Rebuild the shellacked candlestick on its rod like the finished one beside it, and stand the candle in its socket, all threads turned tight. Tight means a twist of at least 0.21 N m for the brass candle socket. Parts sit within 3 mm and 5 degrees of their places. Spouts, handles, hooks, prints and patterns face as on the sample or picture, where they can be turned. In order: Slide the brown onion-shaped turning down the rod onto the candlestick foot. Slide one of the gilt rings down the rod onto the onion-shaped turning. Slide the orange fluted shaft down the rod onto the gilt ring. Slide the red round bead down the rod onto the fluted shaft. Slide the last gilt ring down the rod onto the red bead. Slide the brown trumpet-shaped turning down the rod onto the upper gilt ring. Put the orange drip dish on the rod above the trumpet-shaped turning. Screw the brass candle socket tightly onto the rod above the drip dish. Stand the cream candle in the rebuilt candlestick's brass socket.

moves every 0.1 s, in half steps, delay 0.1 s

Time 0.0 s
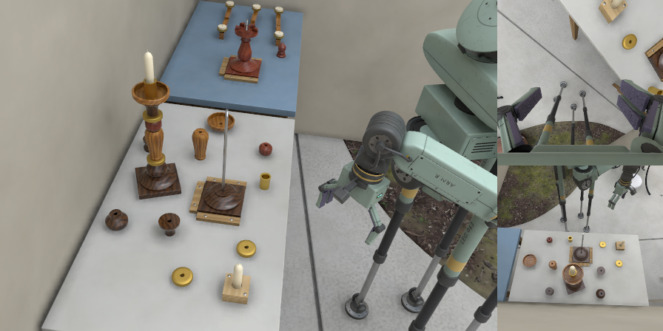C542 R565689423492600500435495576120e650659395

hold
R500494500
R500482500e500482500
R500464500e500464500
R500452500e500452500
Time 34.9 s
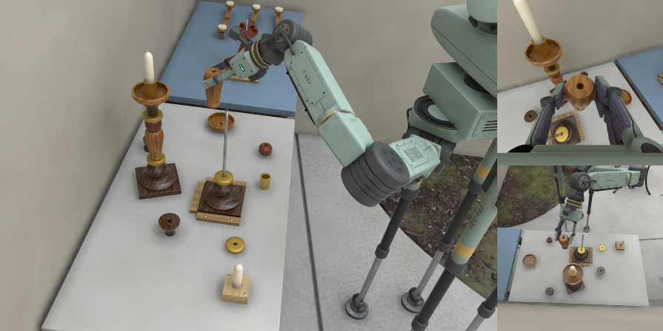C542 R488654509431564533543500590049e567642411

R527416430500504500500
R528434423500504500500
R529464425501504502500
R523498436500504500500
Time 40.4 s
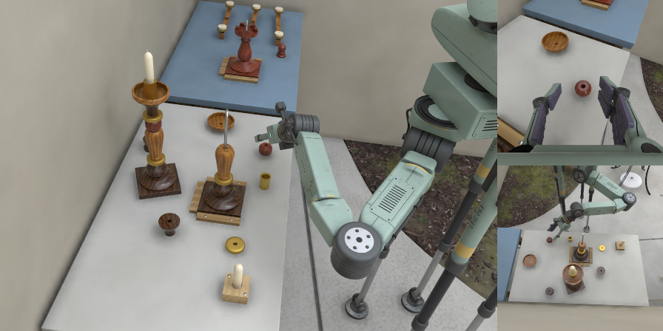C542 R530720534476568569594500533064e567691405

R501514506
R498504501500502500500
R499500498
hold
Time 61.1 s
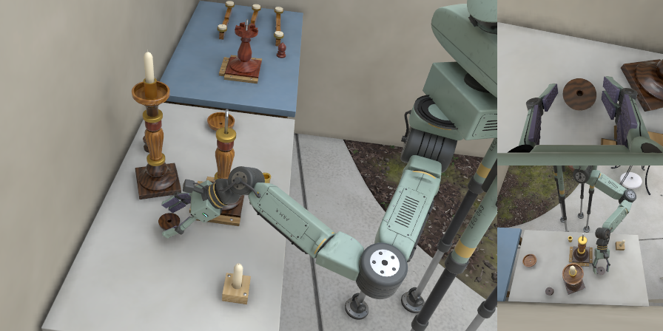C542 R463731456423564503496491599075e581698398

hold
hold
hold
hold
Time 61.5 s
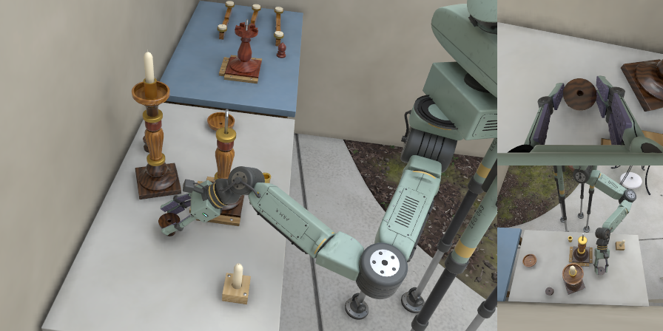C542 R463731456423564503496491599054e581698398

hold
hold
hold
hold
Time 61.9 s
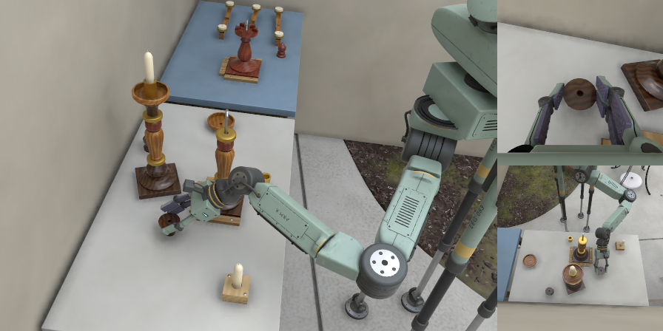C542 R463731456423564503496491599053e581698398

hold
R502486499
R503468501e498476494
R509440505e496460491
R515418511e494452492
R521400515e494444492
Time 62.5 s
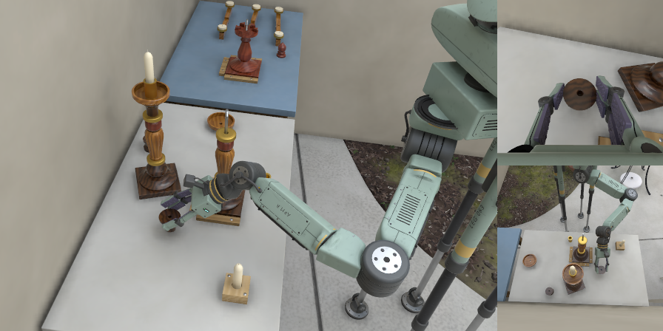C542 R464725456423564503496491599053e581693397

R523392518e494438492
R524392520500502500500
R525390522
R526390521
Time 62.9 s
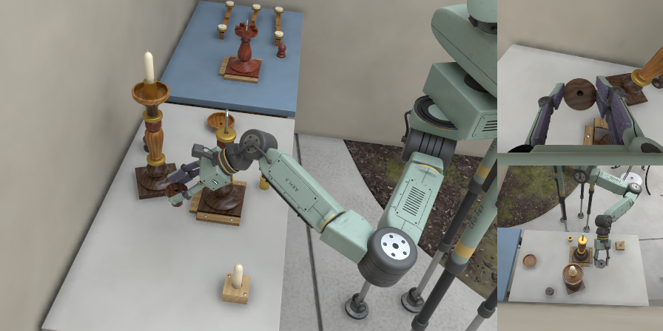C542 R469703460423564503496491600053e579681395

R526394521
R527392523500502500500
R527394528
R528396529
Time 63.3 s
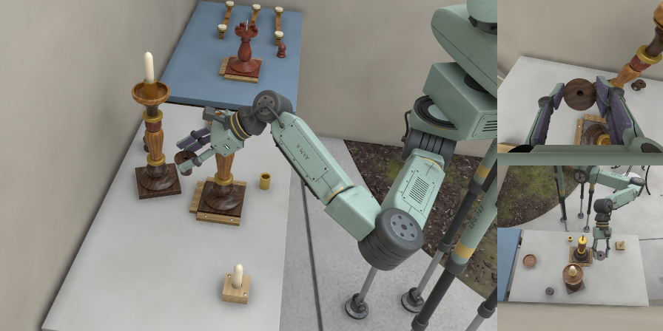C542 R475680464423564504497491600053e578668396

R531396532500502500500
R537398536
R541406541500502500500
R549414549501502502500
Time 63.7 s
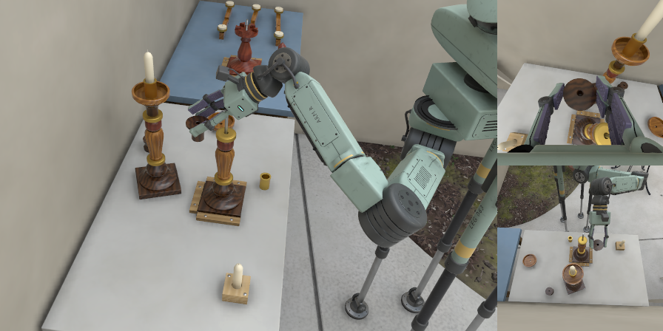C542 R482658471424564505498491600053e576655400

R555434557
R554470555500502500500
R547500545
R532518530
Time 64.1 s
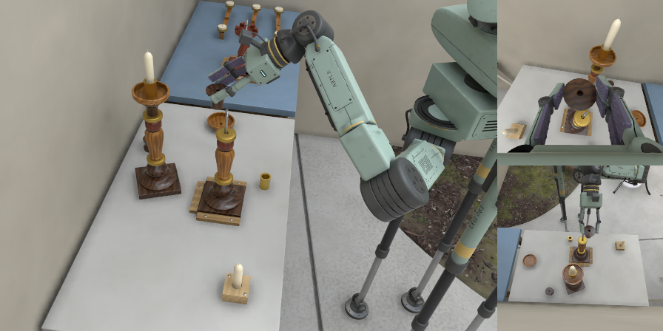C542 R493645482423564505500491600053e574644404

R515520515
hold
R500506500500502500500
hold
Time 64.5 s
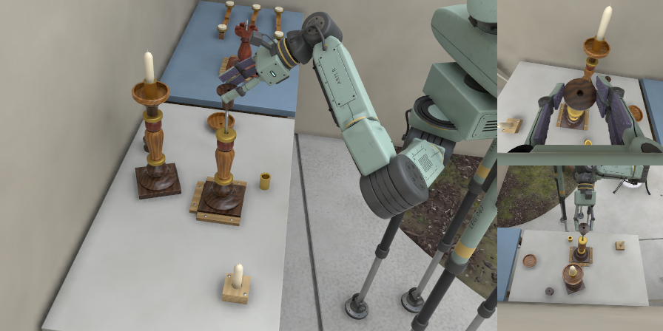C542 R497648486423564506500491600053e574643404

R500500500
R500500500
R500506500
R500516500
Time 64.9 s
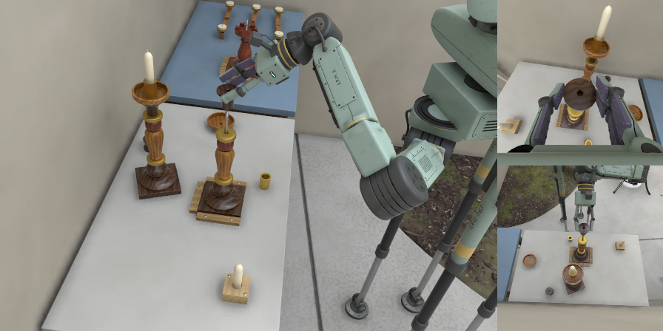C542 R497648486423564506501491600053e574644404

R500522500
R500528500
R500542500
R500560500
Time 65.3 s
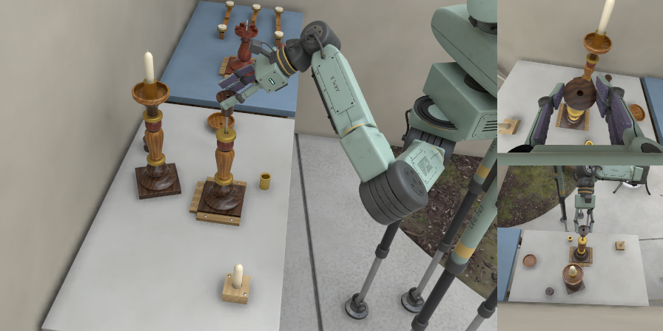C542 R497653486423564506501491600053e574646403

R500566500
R500558500
R500542500
R500526500
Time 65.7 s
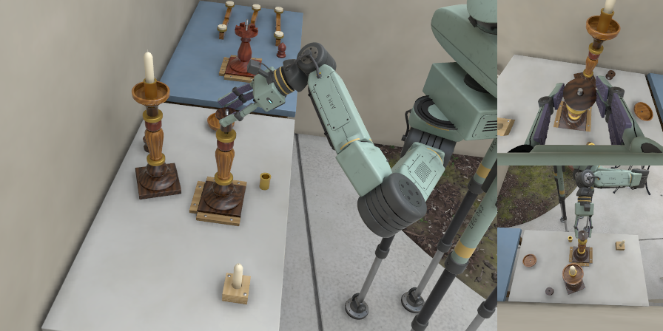C542 R497666486423564506501491600053e575652401

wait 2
R500502500
hold
R500502500500500500521
hold
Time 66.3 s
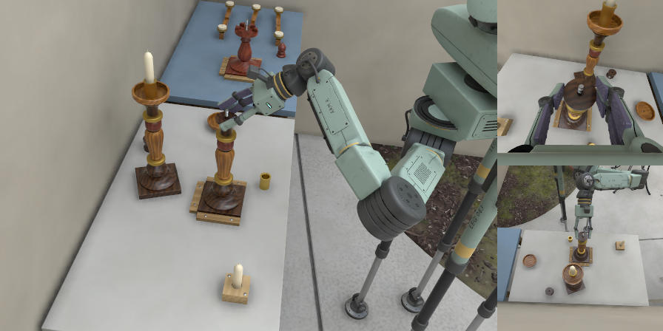C542 R497668486423564506501491600053e575653400

hold
hold
hold
hold
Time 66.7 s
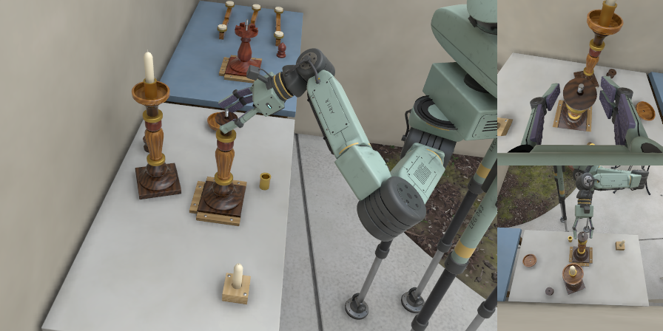C542 R497668486423564506501491600073e575653400

hold
hold
R514500498
R530500500499500498500
R553498517501502497500
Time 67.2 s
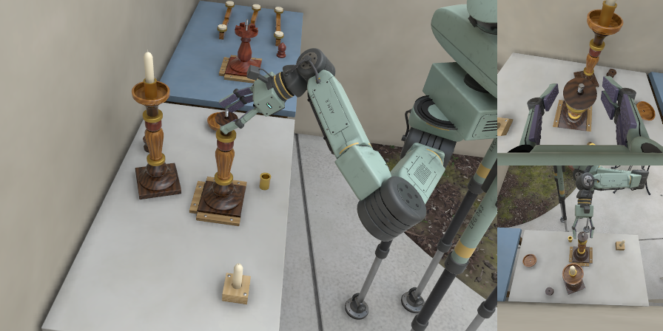C542 R498669486423564506501491600074e575653400

R564498538500506496500
R558510569498508494500
R540522594497510493540
R519536607499510492500
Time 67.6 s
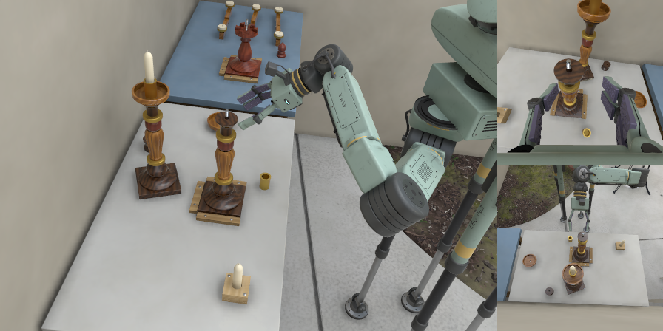C542 R510669493425565509504491600074e574650402

R505544604499510494500
R497552601500510496500
R492556599499510498500
R487560597500510500500
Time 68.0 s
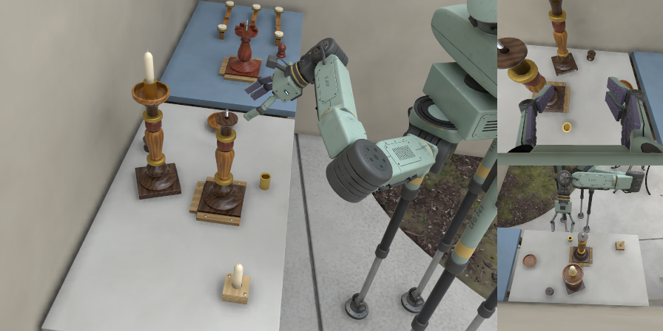C542 R512678515429569513510492599092e559644417

R483562594500510500500
R482566595501510502500
R480566591502508504500
R479566589502508504500
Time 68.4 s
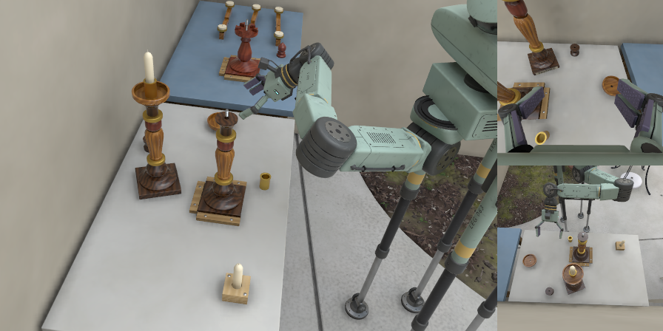C542 R508691535430569517517493598114e545646435

R477568590502508504500
R477570588502508504500
R475570584502508506500
R472572583502506506500
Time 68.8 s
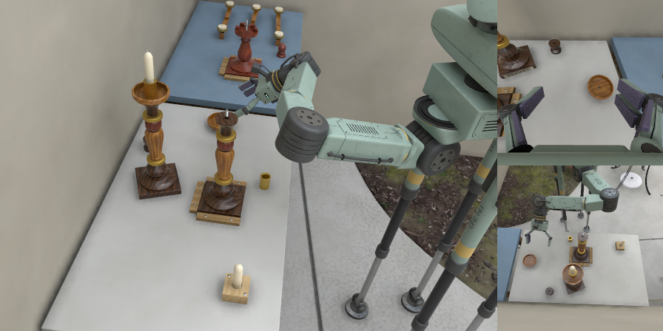C542 R504705554429567521522493597114e536653452

R473572579502506506500
R475564565
R477554549502504504500
R482538529
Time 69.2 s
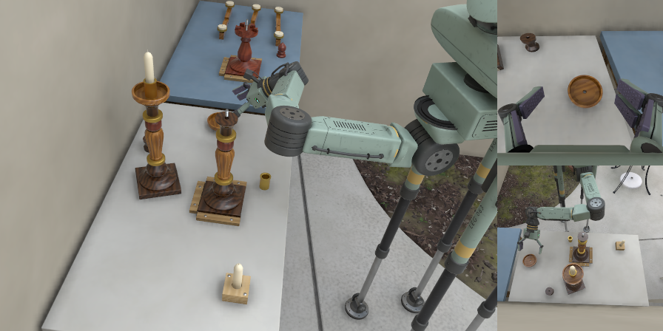C542 R499719570427565524525493596114e532663467

R488528514
R493514503502502499500
hold
hold
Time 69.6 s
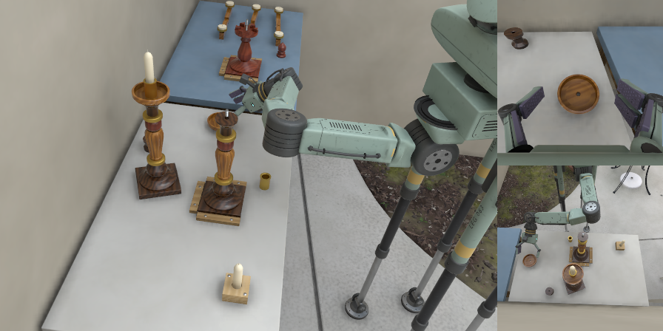C542 R496725574427564525527492596114e531667471

hold
R496510502
R491520504e499504509
R485536506
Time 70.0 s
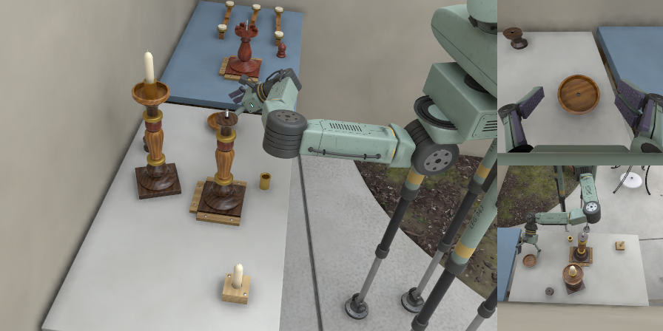C542 R496726574427564526527492596114e531668471

R481542506
R483542505
R484534504
R489522505
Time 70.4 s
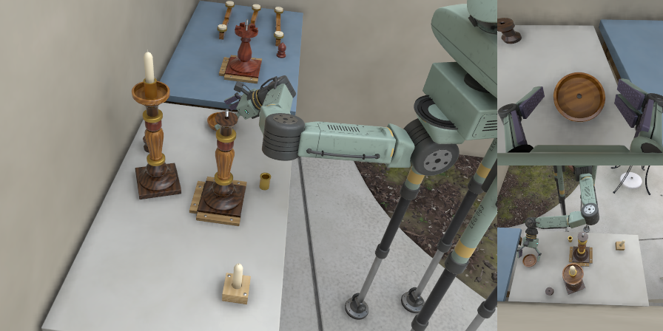C542 R492734575427564526527492596114e531671472

R494514502
R498508501
hold
hold
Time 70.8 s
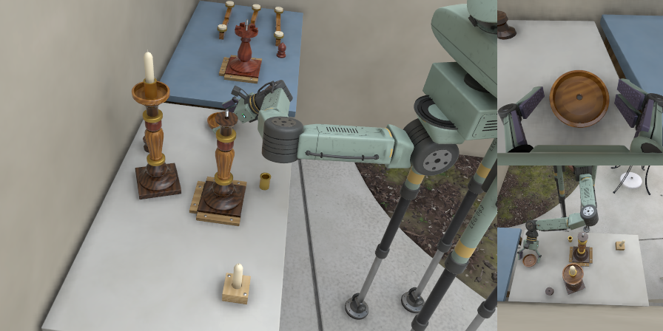C542 R491737576427564526527492596114e531674473

R500500500500500500468
hold
hold
hold
hold
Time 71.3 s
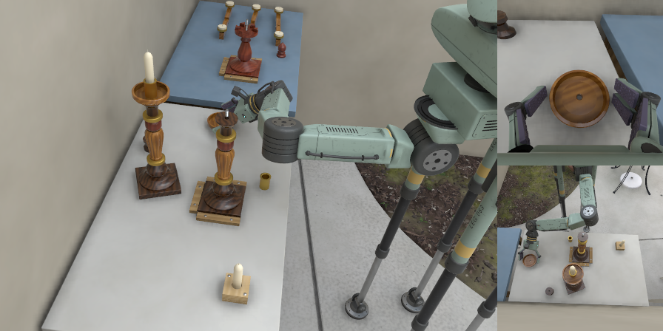C542 R491737576427564526527492596103e531674473

hold
hold
hold
hold
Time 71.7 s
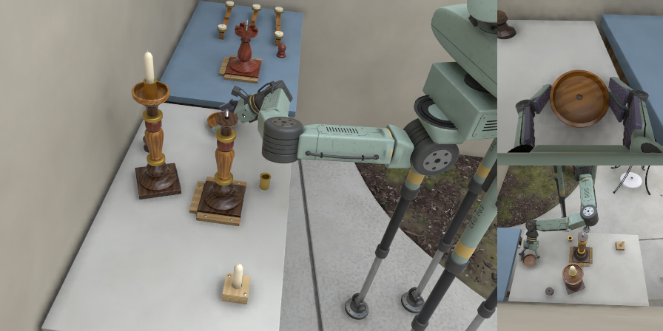C542 R491737576427564526527492596093e531674473

hold
R499486498
R499468494
R501442478
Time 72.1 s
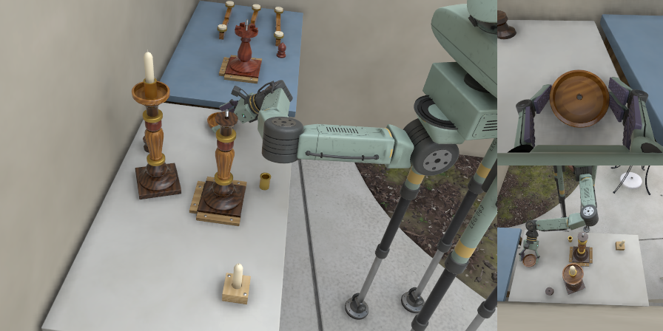C542 R491737576427564526527492596092e531674473

R503426462e505448456
R503414445e511438443
R502408434500498500500e516440430
R504412427e523442425
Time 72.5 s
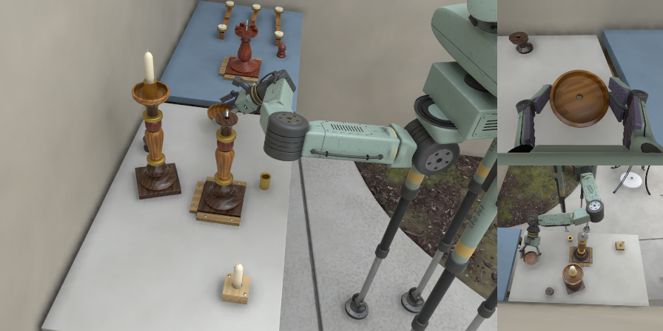C542 R491722569427564526527492596092e532664464

R503412425
R503412425
R502410423
R503414425500498500500
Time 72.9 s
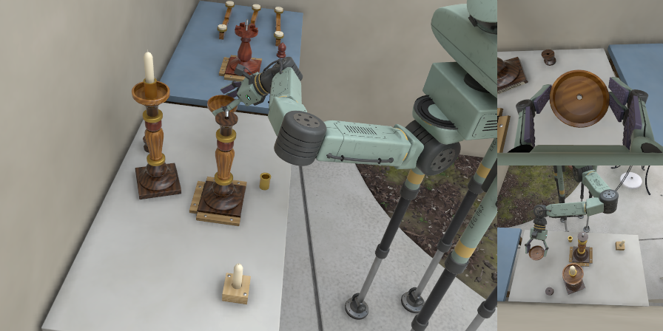C542 R492703553427564526527492596092e538652448

R505414424
R505412424
R505414424498498501500e541494433
R504414422e541504437
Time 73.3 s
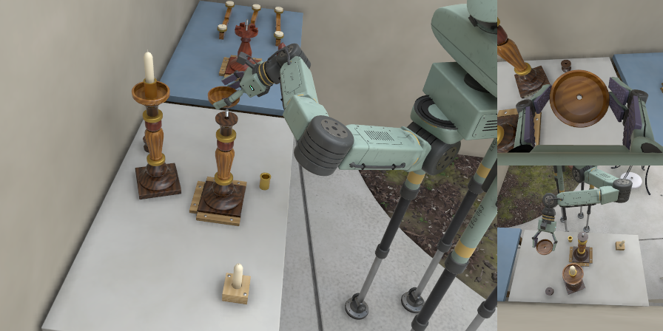C542 R493685537427564525526492596092e547644432

R502416419
R502416419500498500500
R503416416
R503422414500498500500
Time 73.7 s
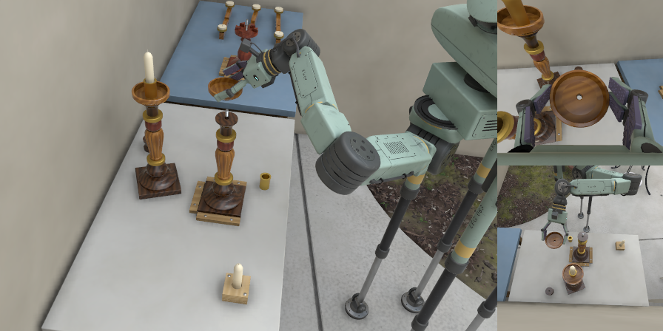C542 R494668521427563524525492596092e557644419

R503428410500496500500
R504440403
R504458403
R504486412500498500500
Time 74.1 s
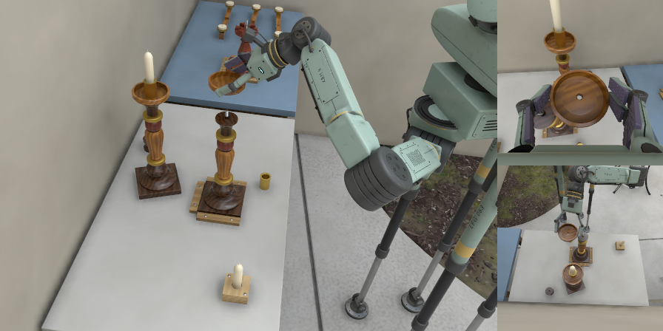C542 R495653502426563523524492597092e569643408

R504510429
R503522455
R499520477
R499514494
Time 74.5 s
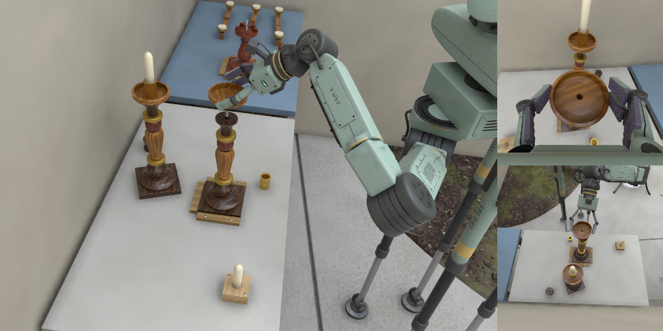C542 R496653487426563523523492597092e579650399

hold
R500500500500498500500
hold
hold
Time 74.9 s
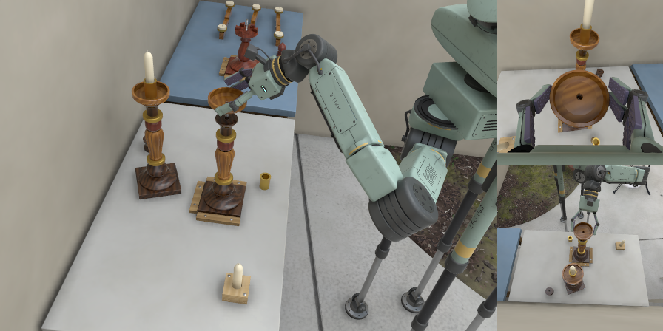C542 R496655486426563522522492597092e579651398

R500506500
R500514500
R500518500
R500520500
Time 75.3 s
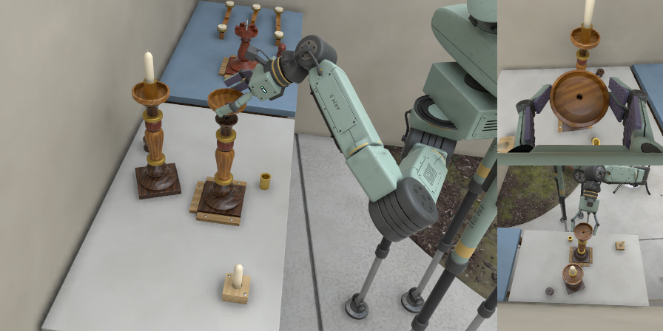C542 R496656486426563522522492597092e579651398

R500526500
R500530500
R502526499
R502518499
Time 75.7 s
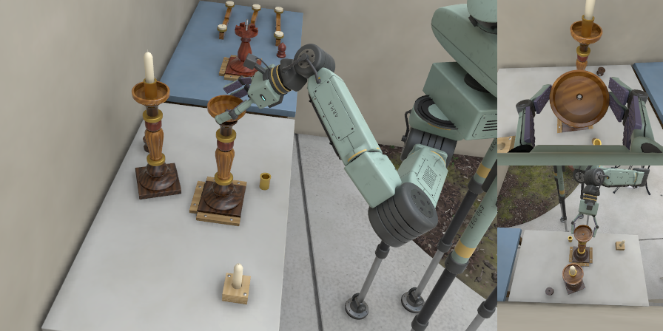C542 R496661486426563522522492597092e580654397

R500510500
hold
hold
R500502500500500500520
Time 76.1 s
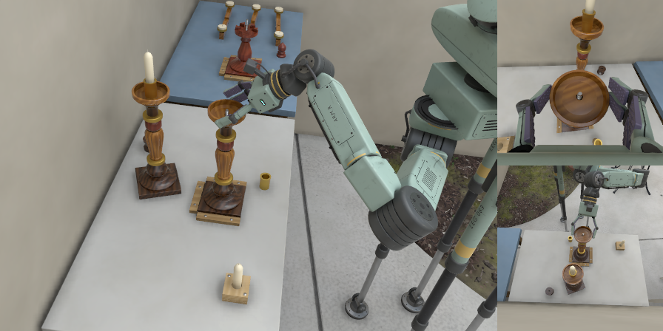C542 R496663486426563522522492597092e580655397

hold
hold
hold
hold
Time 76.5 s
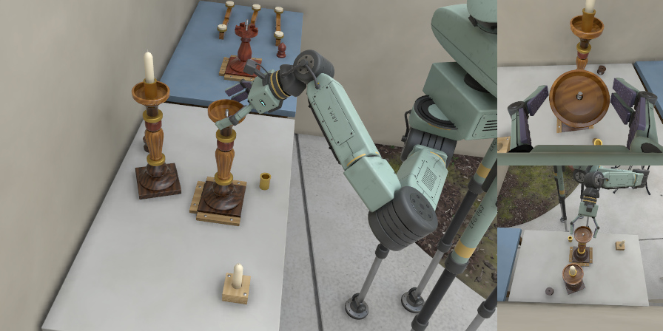C542 R496664486426563522522492597107e580656397

hold
hold
hold
R512500497
R525502492500502500500
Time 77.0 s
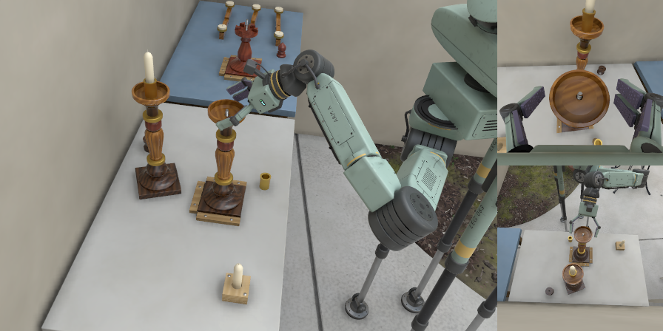C542 R496664486426563522522492597112e580656397

R547506487499510498500
R561516485499522498500
R562530487499530498500
R554546490498534496500e546586474
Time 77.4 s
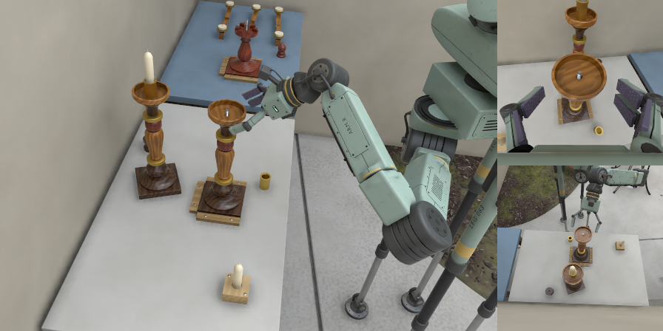C542 R507666484429564529532492594112e587660393

R545558498497536497500
R536564504497538497460
R530566509497536499460
R527572512499536498460
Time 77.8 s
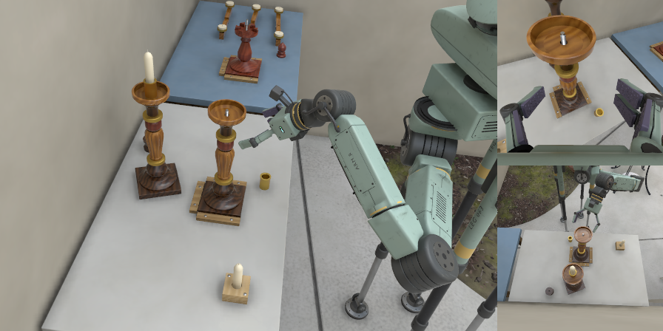C542 R516678483440566545555494583111e595678389

R525576518499536498460
R523578523497536499460
R524578527497536499461
R529582531497538499500
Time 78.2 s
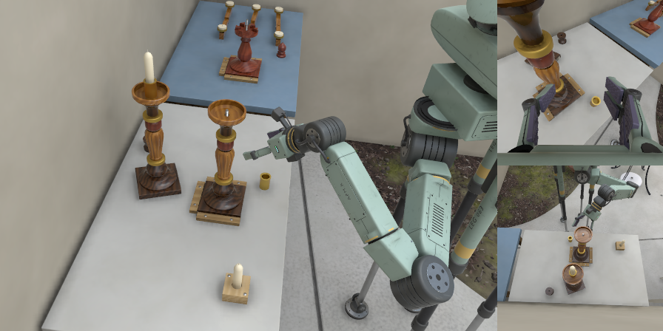C542 R521694488453566559575494566078e600695390

R531582532497536499500
R532580534498532501500
R527570532500526500500
R520558526500520500500
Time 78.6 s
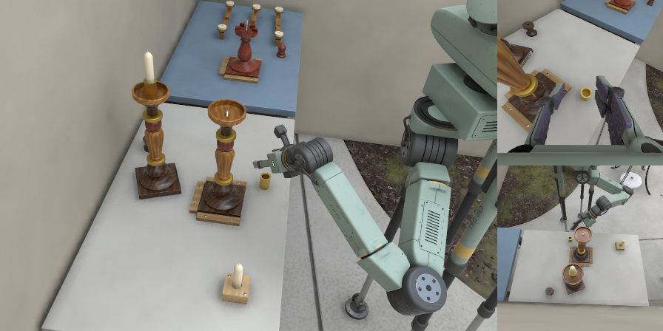C542 R527711495469567568589495545053e602708394

R510540518498514501500
R505524511
R502512506499504498500
hold
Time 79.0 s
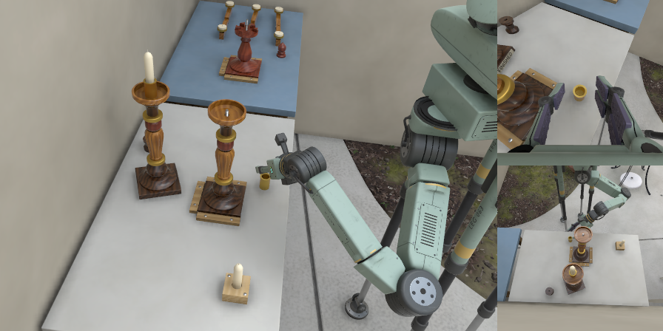C542 R529718498475567570592495538053e603713396

hold
hold
R498510505
R496522510
R495534515
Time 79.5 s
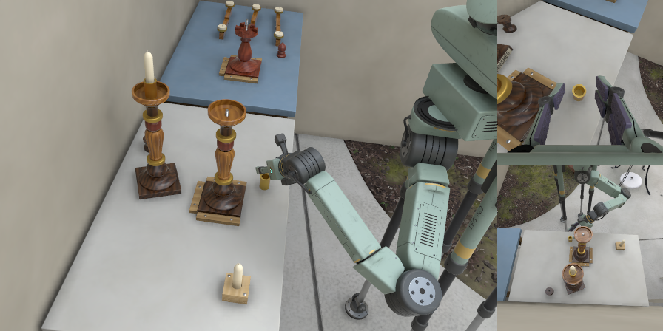C542 R529719498476567570593495537053e602714396

R494544518
R494542518
R495534513
R495524509
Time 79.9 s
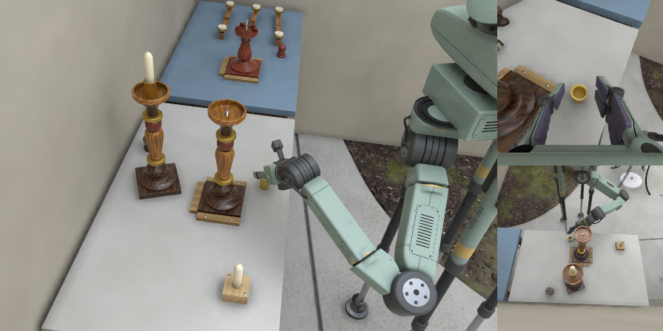C542 R528727502476567570593495537053e602718398

R498516505
hold
hold
hold
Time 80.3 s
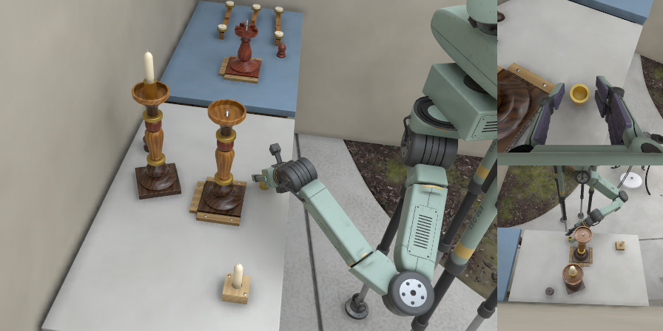C542 R527731503476567570593495537053e602719399

R500500500500498500468
hold
hold
hold
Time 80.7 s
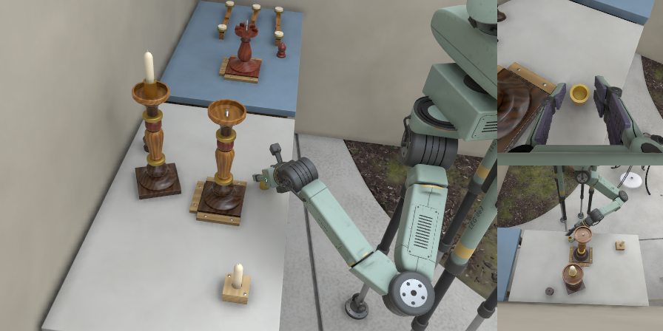C542 R527731503475567570592495538045e602719399

hold
hold
hold
hold
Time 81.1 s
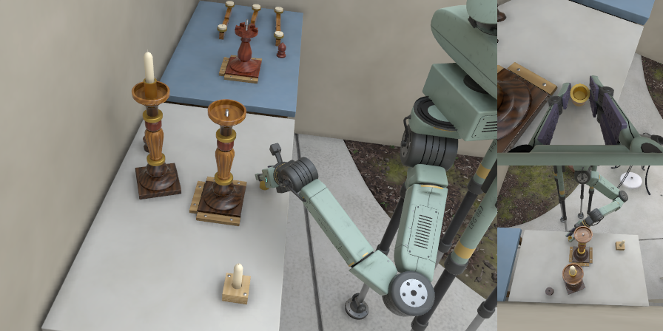C542 R527731503475567570592495538031e602719399

hold
hold
hold
hold
R498488501
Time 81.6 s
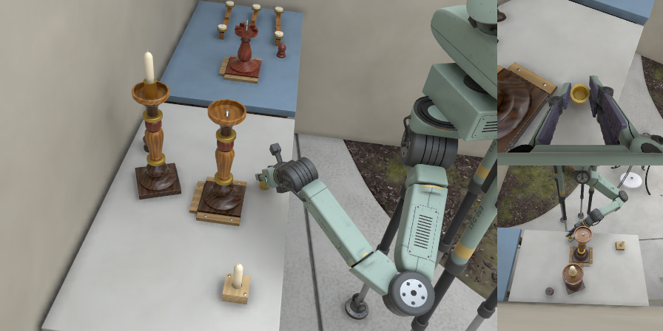C542 R527731503475567570592495538031e602719399

R496472502500498500500e489490500
R488446503500492500500e475478498
R481426506500486500500e457466496
R469410513500478500500
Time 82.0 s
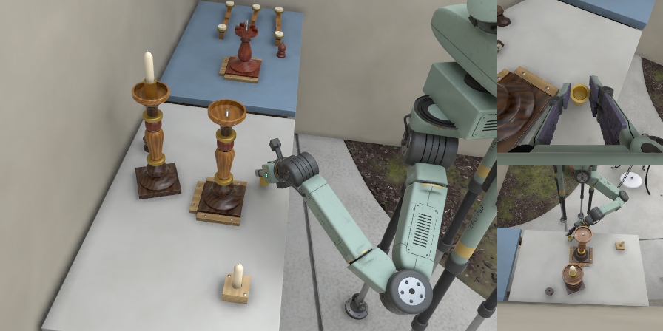C542 R526725504474567569591494540031e600717399

R460402519501472502500
R458400524501468502500
R463402525501466502500
R468398522501466502500
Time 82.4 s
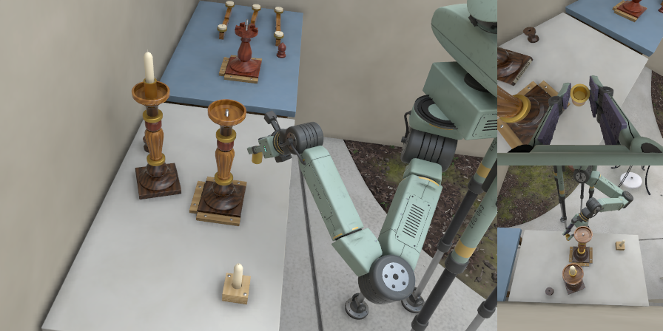C542 R519706507461567563582495556031e584704399

R471394519503466501500
R476394515503464501500
R480396509500464500500
R483394501500466500500
